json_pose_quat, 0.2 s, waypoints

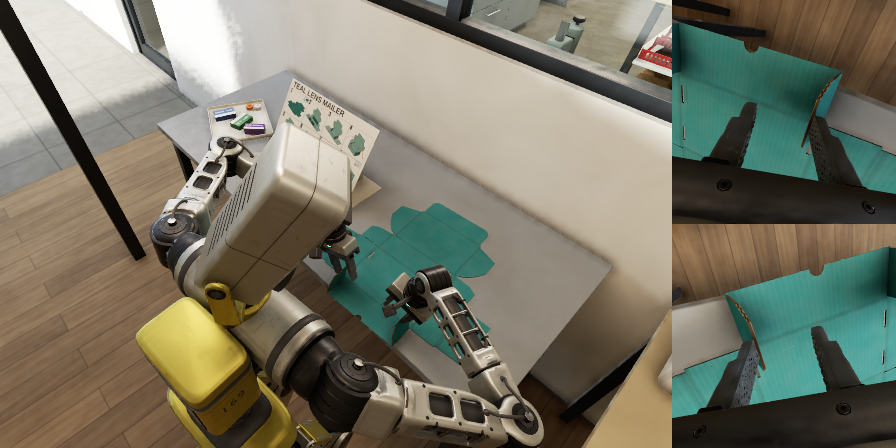R 364 -126 872, 1 33 -94, 2 94 33, 49. L 367 47 872, -1 -33 -94, 3 94 -33, 49. Base. Camera -140 -371 1791, 50 45 -74, 67 -74 0
{"right": {"position": [0.364, -0.126, 0.872], "rotation": [0.005, 0.011, 0.986, 0.166], "gripper": 0.049}, "left": {"position": [0.367, 0.047, 0.872], "rotation": [0.000, -0.013, -0.986, 0.168], "gripper": 0.049}, "base": [0.000, 0.000, 0.000]}

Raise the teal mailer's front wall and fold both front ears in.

{"right": {"position": [0.364, -0.105, 0.855], "rotation": [0.004, 0.011, 0.977, 0.212], "gripper": 0.050}, "left": {"position": [0.367, 0.027, 0.855], "rotation": [0.002, -0.013, -0.976, 0.216], "gripper": 0.050}}
